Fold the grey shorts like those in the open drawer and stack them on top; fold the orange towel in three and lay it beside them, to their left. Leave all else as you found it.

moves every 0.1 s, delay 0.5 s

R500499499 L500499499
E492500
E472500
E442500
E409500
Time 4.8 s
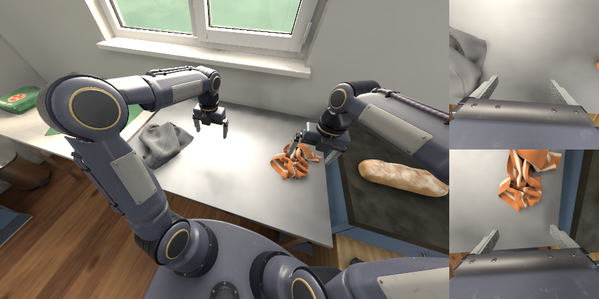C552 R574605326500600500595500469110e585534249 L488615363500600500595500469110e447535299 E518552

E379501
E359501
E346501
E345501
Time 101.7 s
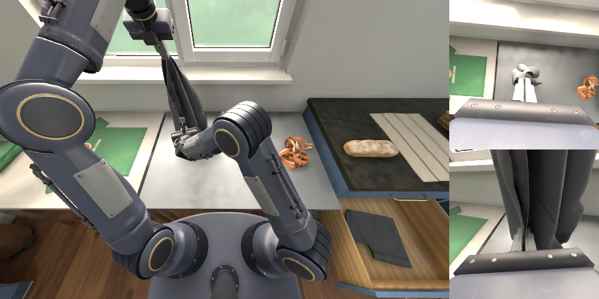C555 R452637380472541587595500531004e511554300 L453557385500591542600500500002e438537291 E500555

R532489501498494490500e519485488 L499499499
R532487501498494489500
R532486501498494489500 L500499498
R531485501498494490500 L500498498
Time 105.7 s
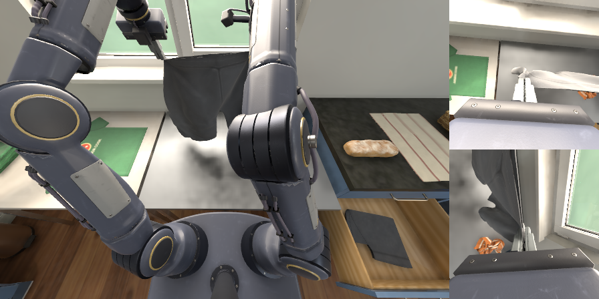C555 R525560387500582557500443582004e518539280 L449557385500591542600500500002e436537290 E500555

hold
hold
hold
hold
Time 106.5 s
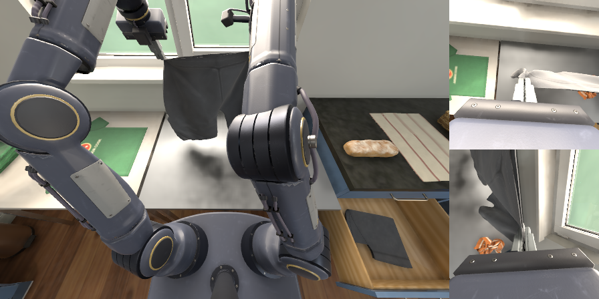C555 R525560387500582557500443582004e518539280 L449557385500591542600500500002e436537290 E500555

hold
hold
hold
hold
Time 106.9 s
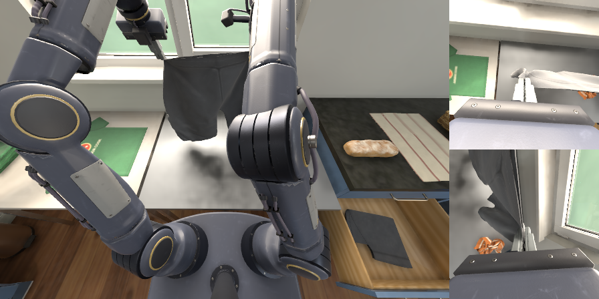C555 R525560387500582557500443582004e518539280 L449557385500591542600500500002e436537290 E500555

hold
hold
hold
hold
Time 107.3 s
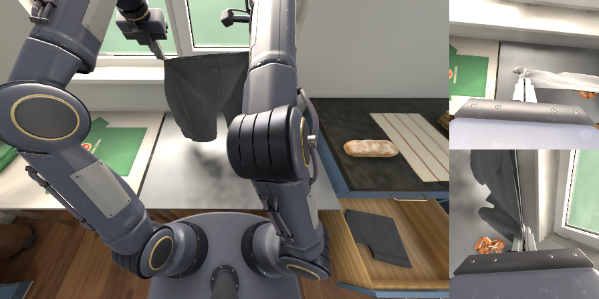C555 R525560387500582557500443582004e518539280 L449557385500591542600500500002e436537290 E500555

hold
hold
hold
hold
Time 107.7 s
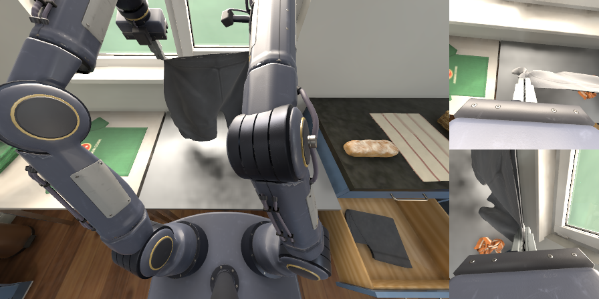C555 R525560387500582557500443582004e518539280 L449557385500591542600500500002e436537290 E500555

hold
hold
hold
hold
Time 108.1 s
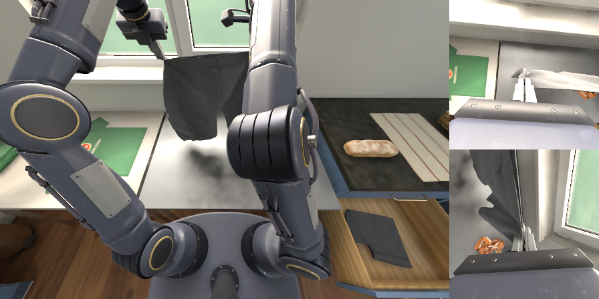C555 R525560387500582557500443582004e518539280 L449557385500591542600500500002e436537290 E500555

hold
hold
hold
hold
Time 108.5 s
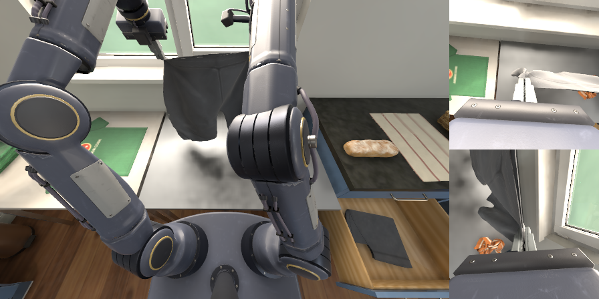C555 R525560387500582557500443582004e518539280 L449557385500591542600500500002e436537290 E500555

hold
hold
hold
hold
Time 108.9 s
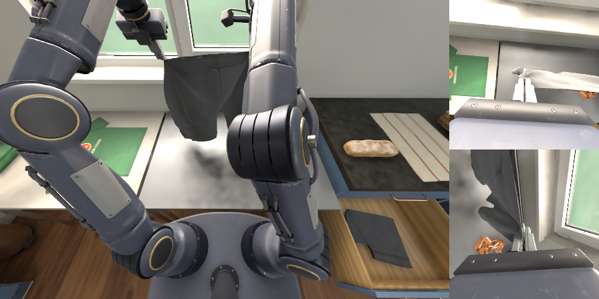C555 R525560387500582557500443582004e518539280 L449557385500591542600500500002e436537290 E500555

hold
hold
hold
hold
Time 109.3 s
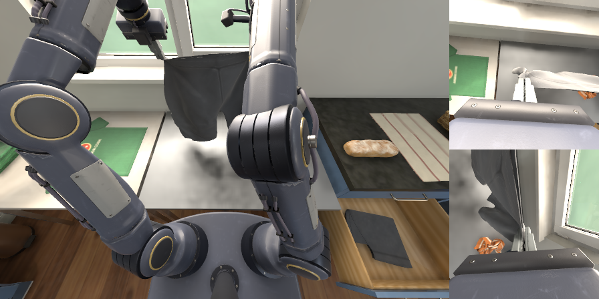C555 R525560387500582557500443582004e518539280 L449557385500591542600500500002e436537290 E500555

hold
hold
hold
hold
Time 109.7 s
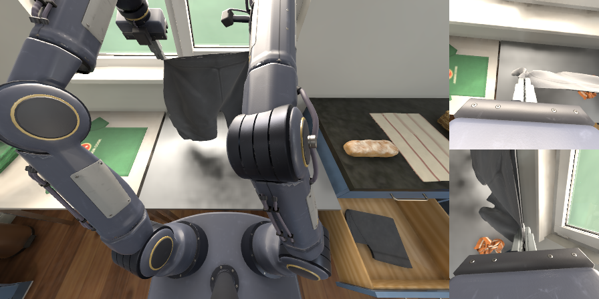C555 R525560387500582557500443582004e518539280 L449557385500591542600500500002e436537290 E500555

hold
hold
hold
hold
